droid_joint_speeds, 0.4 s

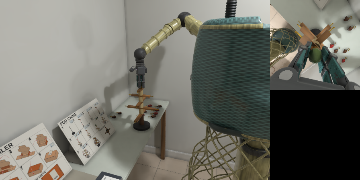R joints 125 50 41 123 98 61 26, 610 -253 360, 0 1 -100, 57 -82 -1, 31. Torso joints 813. Base. Camera 49 1016 803, 41 -85 -33, -91 -42 -4

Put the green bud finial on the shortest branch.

[0.06, -0.05, -0.09, 0.00, 0.03, -0.07, 1.71, 1.00, 0.000, 0.000, 0.000, 0.000]
